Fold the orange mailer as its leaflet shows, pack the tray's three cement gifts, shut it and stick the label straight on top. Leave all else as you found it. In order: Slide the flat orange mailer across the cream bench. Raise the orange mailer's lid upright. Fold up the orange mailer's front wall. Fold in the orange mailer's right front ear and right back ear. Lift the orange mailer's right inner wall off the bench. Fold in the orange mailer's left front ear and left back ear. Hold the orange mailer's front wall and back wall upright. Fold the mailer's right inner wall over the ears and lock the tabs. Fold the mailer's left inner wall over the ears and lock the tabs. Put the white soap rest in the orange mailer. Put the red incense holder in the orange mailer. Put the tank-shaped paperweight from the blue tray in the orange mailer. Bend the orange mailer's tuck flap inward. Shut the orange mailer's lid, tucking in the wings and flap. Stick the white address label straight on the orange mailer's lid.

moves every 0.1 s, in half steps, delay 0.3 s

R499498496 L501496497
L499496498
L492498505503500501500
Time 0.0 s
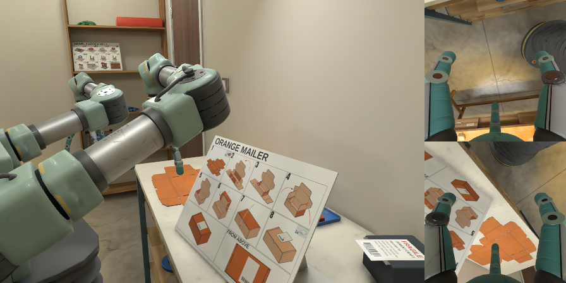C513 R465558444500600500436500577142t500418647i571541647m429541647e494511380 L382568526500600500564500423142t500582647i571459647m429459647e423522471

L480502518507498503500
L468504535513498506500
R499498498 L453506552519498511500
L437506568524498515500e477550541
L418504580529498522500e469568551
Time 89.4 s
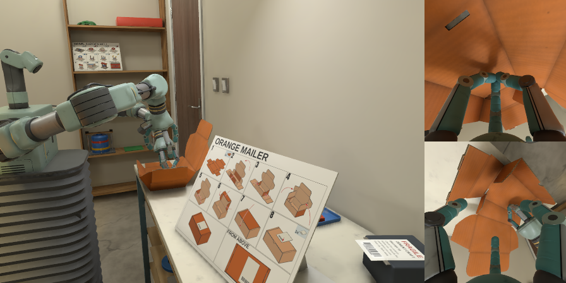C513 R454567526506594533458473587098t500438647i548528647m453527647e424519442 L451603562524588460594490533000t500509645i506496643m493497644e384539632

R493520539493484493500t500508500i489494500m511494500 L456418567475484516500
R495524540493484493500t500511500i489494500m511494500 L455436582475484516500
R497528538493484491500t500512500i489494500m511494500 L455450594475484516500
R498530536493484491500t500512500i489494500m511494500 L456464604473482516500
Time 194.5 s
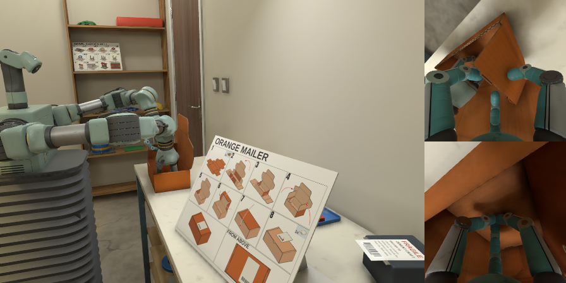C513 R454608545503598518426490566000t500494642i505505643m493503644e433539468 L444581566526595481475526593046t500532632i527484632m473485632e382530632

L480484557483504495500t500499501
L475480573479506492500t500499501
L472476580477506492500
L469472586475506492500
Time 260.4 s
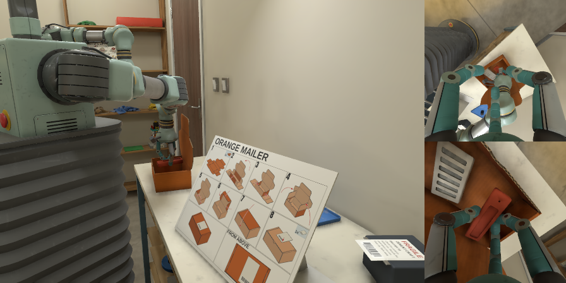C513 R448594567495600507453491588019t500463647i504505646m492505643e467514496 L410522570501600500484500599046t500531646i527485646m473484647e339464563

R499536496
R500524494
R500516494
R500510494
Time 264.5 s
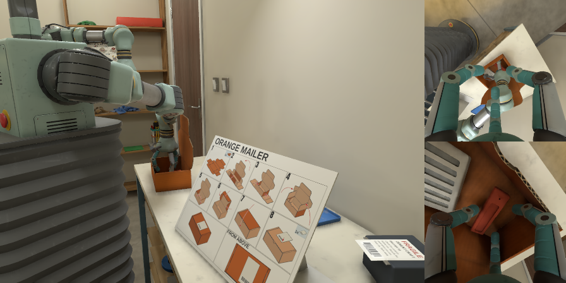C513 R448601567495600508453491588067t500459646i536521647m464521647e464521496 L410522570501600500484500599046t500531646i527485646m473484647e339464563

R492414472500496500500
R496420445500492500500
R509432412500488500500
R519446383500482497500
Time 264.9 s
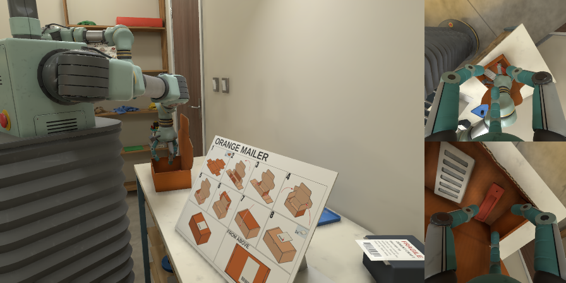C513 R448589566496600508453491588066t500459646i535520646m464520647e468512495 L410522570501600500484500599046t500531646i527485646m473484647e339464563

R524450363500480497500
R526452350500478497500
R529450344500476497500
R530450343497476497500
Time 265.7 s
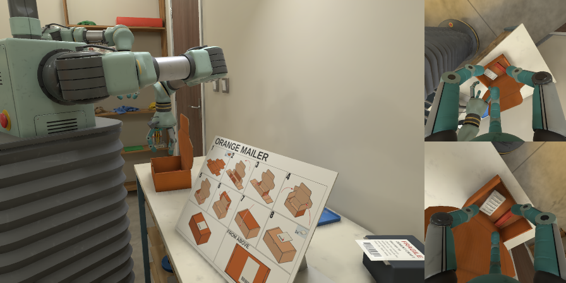C513 R453570530497600508436492577066t500459646i535520646m464521647e499493473 L410522570501600500484501599046t500531646i527485646m473484647e339464563

R620458420500476497500e554462376
R636460432499476496500
R644464444500476497500
R647474452500476497500
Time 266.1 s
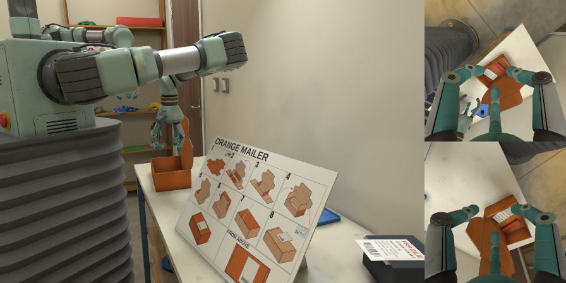C513 R464562510498600508426493567066t500459646i535520646m464521647e512486454 L410522570501600500484501599046t500531646i527485646m473484647e339464563

R651488462500476497500
R653502472501474496500
R656516480501474496500
R657526485501474496500
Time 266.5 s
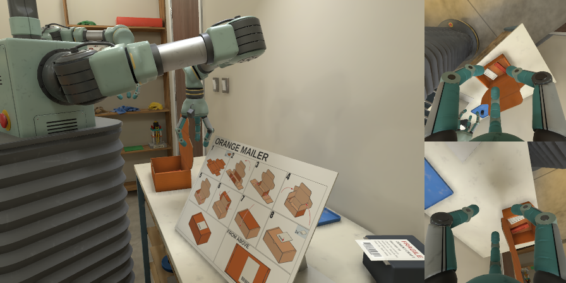C513 R488556500498600508417494556066t500459646i535520646m464521647e519481433 L410522569501600500484500599046t500531646i527485646m473484647e339464564

R658532486501476496500
R657536485503476494500
R650544478503476494500e504532504
R641556466503474494500e504538507
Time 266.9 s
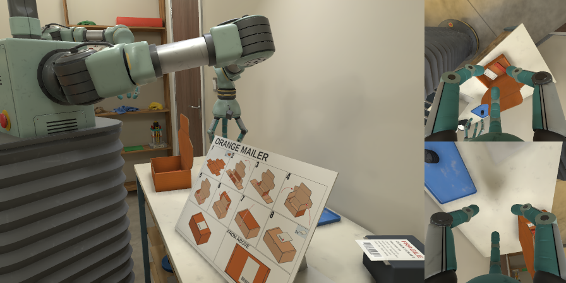C513 R514558496498600508410495543066t500459646i535520646m464521647e521483422 L410522569501600500484500599046t500531646i527485646m473484647e339464563

R629572451503474494500
R616584435503474494500
R599588421503476494500
R582584415501478496500
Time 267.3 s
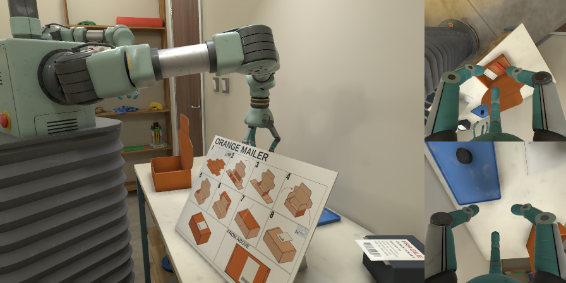C513 R540566493499600509405496530066t500459646i535520646m464521647e522489421 L410522569501600500484500599046t500531646i527485646m473484647e339464563

R560570421503480497500
R540554432503484497500
R520530458
hold
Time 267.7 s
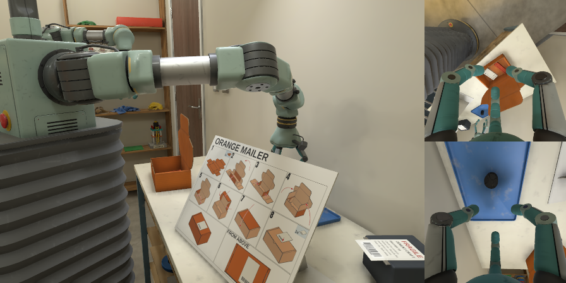C513 R558580482499599510401497517066t500459646i535520646m464521647e523498418 L410522569501600500484500599046t500531646i527485646m473484647e339464563

R499500496
hold
hold
R496496499
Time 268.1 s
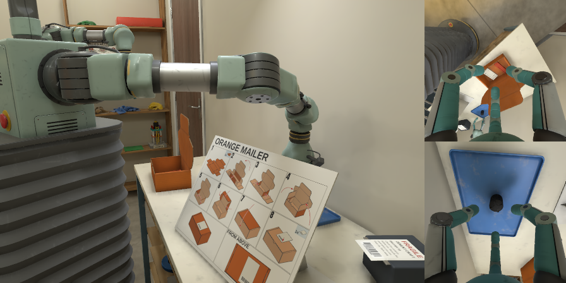C513 R564588473499599512400498509066t500459646i535520646m464521647e523503414 L411522569501600500484500599046t500531646i527485646m473484647e339464563

hold
R496498499t500504500i496498500m504498500
R496508499499500499500t500505499i493496498m508495498
R494520500t500501500i499500500m501499500
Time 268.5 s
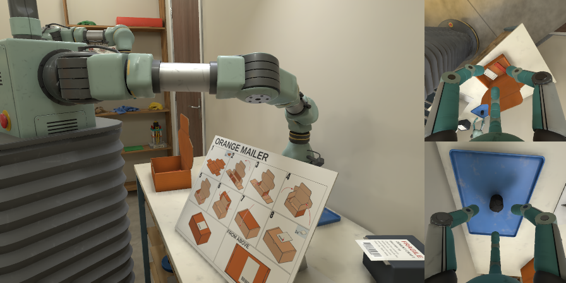C513 R564588473499599512400498510066t500459646i535520646m464521647e523503414 L410522569501600500484500599046t500531646i527485646m473484647e339464563

R494534503499498496500t500505499i494497499m506496498
R494544503t500513497i484491495m516491495
R496544501t500500501i499500500m501499500
R496542499500498497500t500496502i505503502m494503502
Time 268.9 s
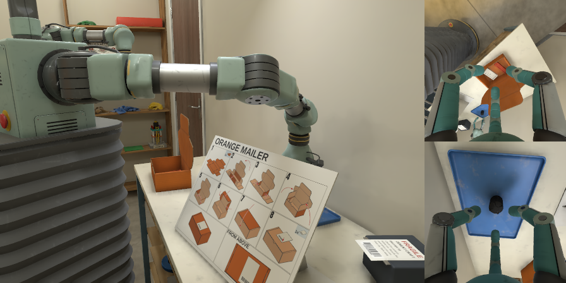C513 R563590473500599511400499510057t500462646i532518646m469518646e523504414 L410522569501600500484500599046t500531646i527485646m473484647e339464563

R496536499t500493502
R496532499
R496524499
R496518499
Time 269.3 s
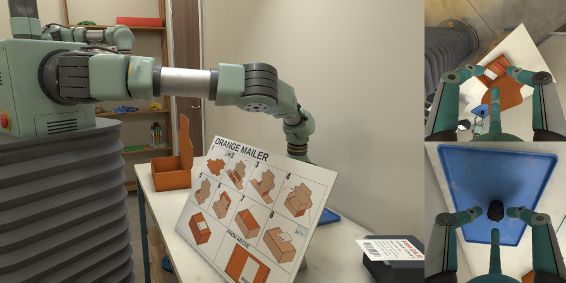C513 R563598473501599511400501508052t500464647i529516646m471516646e523508416 L410522569501600500484500599046t500531646i527485646m473484647e339464563

hold
hold
hold
hold
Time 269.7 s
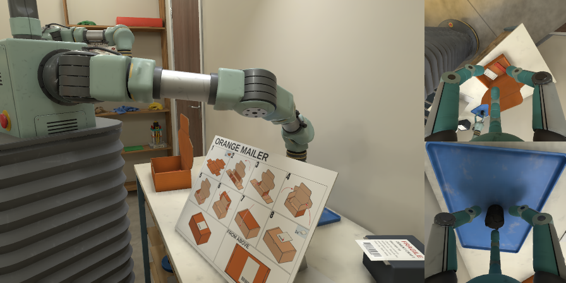C513 R563603473502599511400501508057t500463647i531518647m468518647e523511417 L410522569501600500484500599046t500531646i527485646m473484647e339464563

hold
hold
R496496501
R494496503
hold
R496496501
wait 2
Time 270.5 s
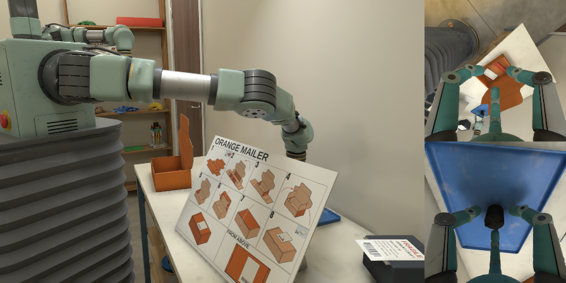C513 R563603474502599511400501508057t500463647i531518647m468518647e523512417 L410522569501600500484500599046t500531646i527485646m473484647e339464563

Rt500503500i497498500m503498500
Rt500505500i495497500m505498500
Rt500505500m505498500
Rt500505500i495497500m505498500
Rt500505500i495497500m504497500
Rt500505500i495497500m504497500
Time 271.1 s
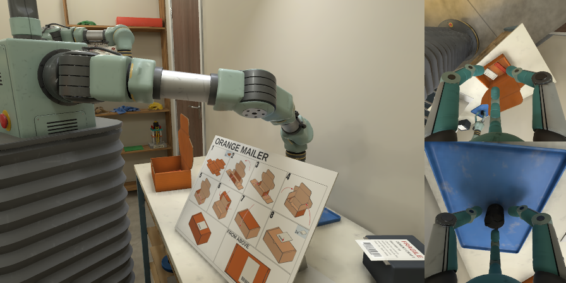C513 R563603474502599511400501508052t500466647i529517647m470517647e523512418 L410522569501600500484500599046t500531646i527485646m473484647e339464563

Rt500505500i495497500m504497500
Rt500505500i495497500m505497500
Rt500500499i499500500m505498500
Rt500499500m505498500
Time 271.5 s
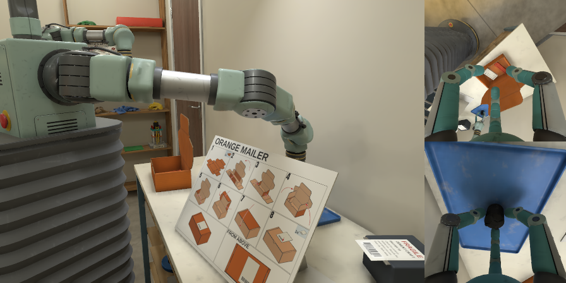C513 R563603474502599511400501508039t500472647i523513647m476514647e523512418 L410522569501600500484500599046t500531646i527485646m473484647e339464563

Rt500504499i495497498m504498498
Rt500511497i487493495m510494495
Rt500513496i484491493m513492493
R499482499
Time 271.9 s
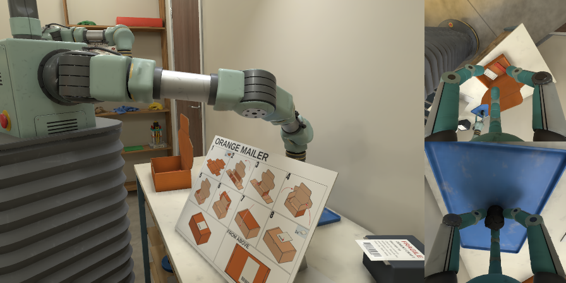C513 R563603474502599511400501508034t500474646i521512647m480512647e523512418 L410522569501600500484500599046t500531646i527485646m473484647e339464563

R499466499m513492493
R497438500t500511495i486491493
R494418503t500512495m514492493
R490408510i485490492
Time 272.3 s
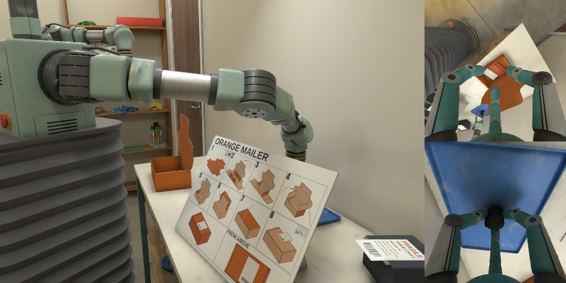C513 R563603474502599511400501508030t500476647i519512647m481511646e523511417 L410522569501600500484500599046t500531646i527485646m473484647e339464563

R484410521
R470420544t500513494i483490491m515491492
R456428564t500515494i481489490m517490491
R431422580t500515493e496452547
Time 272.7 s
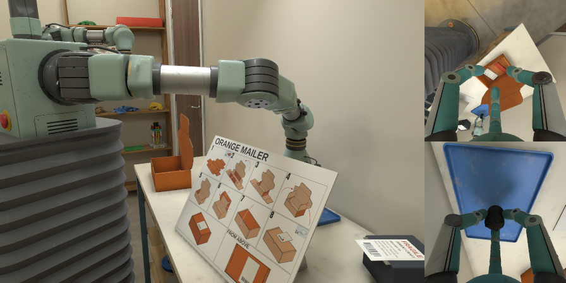C513 R563591474502599511400501508029t500476646i519512647m481511646e523505414 L410522569501600500484500599046t500531646i527485646m473484647e339464563

R407412588e493440547
R387408579
R375414565
R364428545
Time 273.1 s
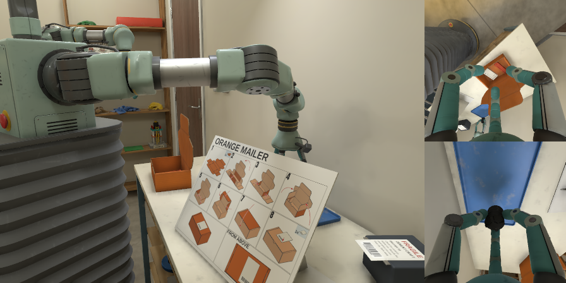C513 R557579484502599511400501508029t500476646i519512647m481511646e523497418 L411522569501600500484500599046t500531646i527485646m473484647e339464563

R354440529
R344452517
R342458508
R340464507
